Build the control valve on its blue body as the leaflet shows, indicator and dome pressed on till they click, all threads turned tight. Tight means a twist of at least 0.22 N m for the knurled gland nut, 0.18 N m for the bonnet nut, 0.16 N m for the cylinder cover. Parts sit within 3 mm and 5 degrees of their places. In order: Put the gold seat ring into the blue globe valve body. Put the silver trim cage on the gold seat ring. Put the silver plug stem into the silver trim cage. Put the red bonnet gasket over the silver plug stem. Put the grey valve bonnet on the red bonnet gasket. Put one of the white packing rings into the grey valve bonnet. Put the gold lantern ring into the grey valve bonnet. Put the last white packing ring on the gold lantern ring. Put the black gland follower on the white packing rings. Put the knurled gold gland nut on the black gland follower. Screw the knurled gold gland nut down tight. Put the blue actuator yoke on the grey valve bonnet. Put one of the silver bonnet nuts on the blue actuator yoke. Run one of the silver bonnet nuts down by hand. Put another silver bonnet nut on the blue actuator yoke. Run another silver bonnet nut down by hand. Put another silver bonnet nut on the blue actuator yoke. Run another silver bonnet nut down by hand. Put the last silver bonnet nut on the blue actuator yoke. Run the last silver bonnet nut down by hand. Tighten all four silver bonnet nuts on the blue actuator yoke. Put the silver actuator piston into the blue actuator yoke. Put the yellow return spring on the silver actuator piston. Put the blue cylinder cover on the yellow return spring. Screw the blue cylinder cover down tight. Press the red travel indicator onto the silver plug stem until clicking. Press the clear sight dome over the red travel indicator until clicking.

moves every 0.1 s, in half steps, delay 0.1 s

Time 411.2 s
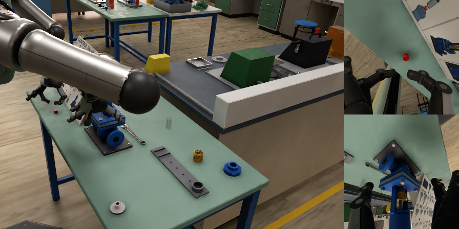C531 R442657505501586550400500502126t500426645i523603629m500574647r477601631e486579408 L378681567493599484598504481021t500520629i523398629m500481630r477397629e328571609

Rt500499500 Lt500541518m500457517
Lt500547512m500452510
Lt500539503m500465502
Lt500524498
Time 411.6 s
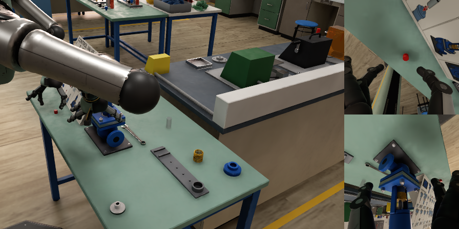C531 R442657505501586550400500502126t500424645i523603629m500574647r477601631e486579408 L378681567493599484598504481091t500552647i523398629m500444649r477397629e328571609

Lt500511497
hold
R502502492498498500500t500502500m500498500r500502498 Lt500499499m500501499
R514522463494480500500t500506500m500495500 Lt500496500m500505500
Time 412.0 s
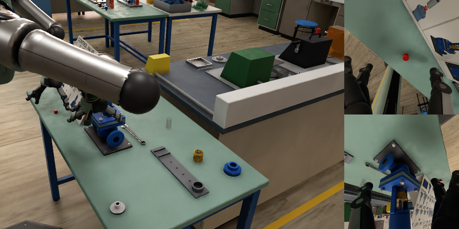C531 R442657505501586550400500502126t500424645i523603629m500574647r477601631e486579408 L378681567493599484598504481126t500575645i523398629m500427647r477397629e328571609

R527542433488460499500t500509500m500491500 Lt500492500m500508500
R538546416486452499500t500510500m500490500r500502498 Lt500490500m500510500
R542538414486452497500t500511500m500489500 Lt500489500m500510500
R548530416486452495500t500509500m500490500e486474455 Lt500491499m500511499
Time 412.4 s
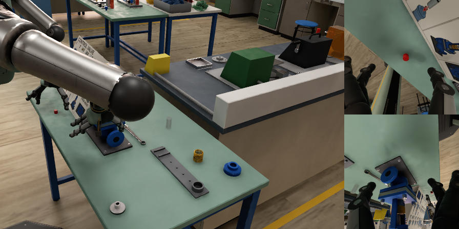C531 R446663495492589544402501482118t500431645i523603629m500567647r477600631e483577395 L378681567493599484598504481119t500569646i523398629m500433647r477397629e328571609

R552522418486452495500t500507499m500490499e491468470 Lt500493499m500511499
R554512416486450493500t500506499m500490499e491472474 Lt500494500m500511500
R552506412486452491500t500506500m500489500 Lt500494500m500511500
R544508410488458491500t500507500m500489500 Lt500493500m500511501
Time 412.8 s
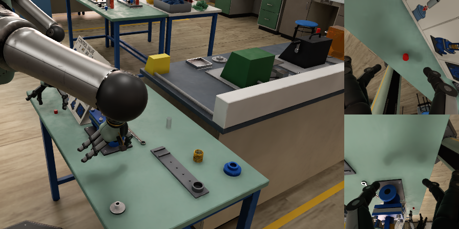C531 R459669474481594528418501443094t500442645i523602629m500553647r477600632e480571386 L378681567493599484598504481093t500559645i523398629m500448646r477397629e328571609

R536510408492466494500t500508500m500488500 Lt500492500m500512500
R529516403494480496500t500509500m500488500 Lt500491500m500512500
R523520401t500509500m500488500 Lt500491500m500512500
R517522405t500509500m500488500 Lt500491500m500512500
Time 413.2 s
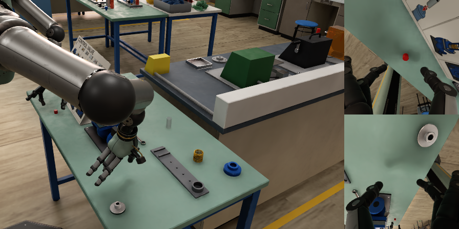C531 R468672454481597518434500425073t500449645i523602629m500540647r477600632e474568375 L378681566493599484598504481072t500551645i523398629m500461647r477397629e328571609

R512524410500500500500t500508500m500488500 Lt500491500m500512500
R508524424t500508500m500495500 Lt500491500m500505500
R505518440t500509500m500495500 Lt500491500m500505500
R502512460t500511500 Lt500490500m500504500
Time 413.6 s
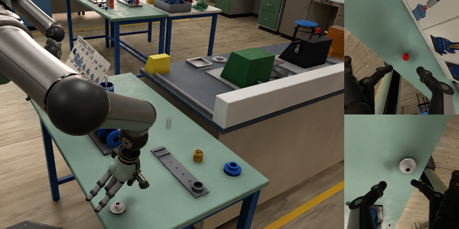C531 R472677436481597517435500424054t500457645i523602629m500528647r477600632e465566364 L378681566493599484598504481053t500543645i523398629m500473647r477397629e328571609

R501506476t500512500 Lt500489500
Rt500505500 Lt500488500
R498500496t500511497i500498502m500482494r500501499 Lt500495499i500500501m500508498r500501501
Rt500502500i500500499m500499500r500503498 Lt500482494i500503503m500527488r500505504
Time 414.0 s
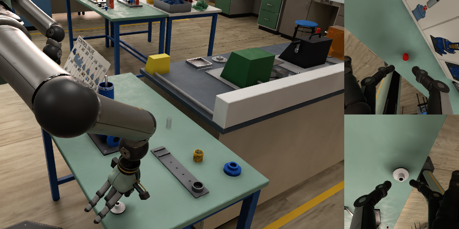C531 R473680428481597517435500424039t500469645i523602629m500525647r477600632e462565361 L378681566493599484598504481036t500531645i523398629m500477647r477397629e328571609

Rt500504500 Lt500497499i500499500m500499500r500501500
Lt500498500r500499499
Ri500502498 Lt500503502i500499499
Ri500502498
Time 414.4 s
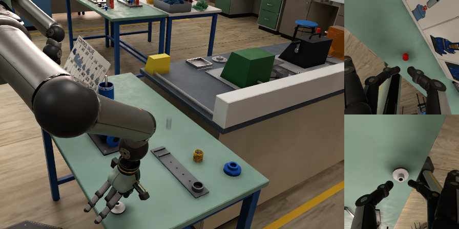C531 R473680428481597517435500424032t500472645i523599632m500522646r477602630e462565361 L378681566493599484598504481020t500523643i523397629m500485644r477400630e328571609

Rt500501500m500501500 Li500499499
Li500497497
Li500497497
Ri500502498
L496500502i500497497
hold
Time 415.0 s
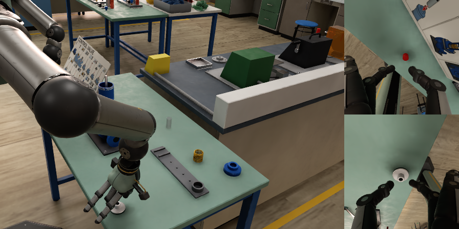C531 R473680428481597517435500424033t500474645i523598633m500524647r477602629e462565361 L378681566493599484598504481029t500524645i523399631m500478646r477397629e328571609

Ri500503498
hold
Ri500504497
R496506504i500505496
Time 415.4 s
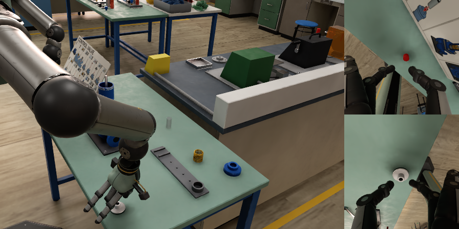C531 R473680428481597517435500424033t500474645i523598633m500524647r477602629e462565361 L377681567493599484598504481029t500524645i523400631m500478646r477397629e328571609

R491520512
R491528512
R496526506
R498518500
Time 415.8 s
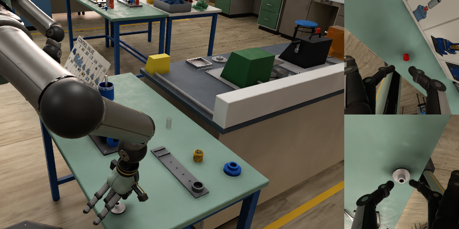C531 R472684430481597517434500424033t500474645i523602630m500524647r477602629e464567363 L377681567493599484598504481029t500524645i523400631m500478646r477397629e328571609

R498510500500500500500
R498504500
hold
hold
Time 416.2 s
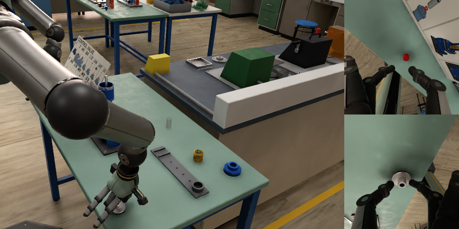C531 R472687430480597517435500424033t500474645i523603629m500524647r477602629e465568365 L377681567493599484598504481029t500524645i523400631m500478646r477397629e328571609

hold
Rt500503500m500497500
Rt500505500m500495500
hold
Rt500505500m500495500
Rt500505500m500495500
Rt500505500m500495500
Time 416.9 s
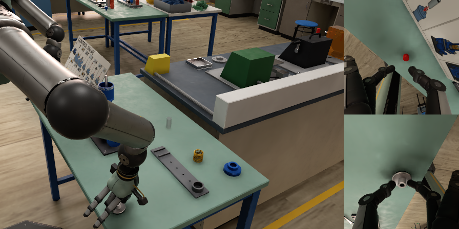C531 R472687430480597517435500424024t500478645i523603629m500520647r477602629e465568365 L377681567493599484598504481029t500524645i523400631m500478646r477397629e328571609

Rt500505500m500495500
Rt500505500m500495500
Rt500502499m500496498
Rt500504498i500497502m500492496r500497503
